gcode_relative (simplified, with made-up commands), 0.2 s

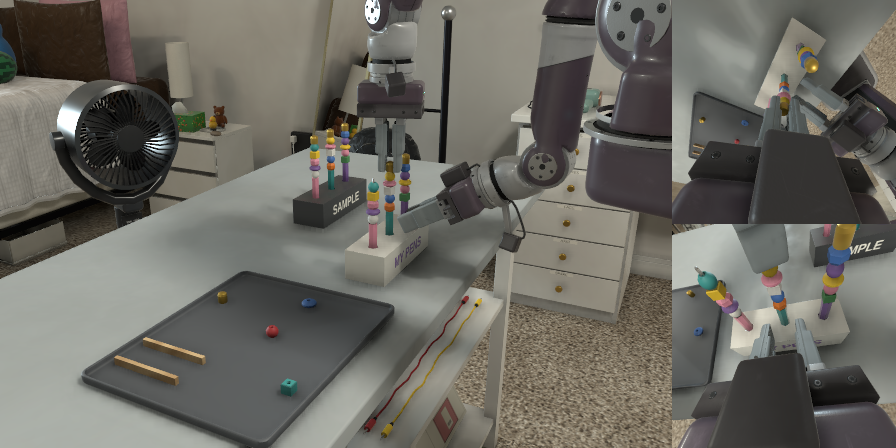R 431 96 863, 82 27 -50, 31 -95 0, 30. L 469 108 947, 0 0 -100, -83 -56 0, 12. Base. Camera -163 826 1206, 68 -65 -35, -69 -72 -1

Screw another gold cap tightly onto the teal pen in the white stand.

T2 G91 G1 X0.6 Y-0.6 Z0.0 A-0.2 B0.0 C-23.7 S0.4
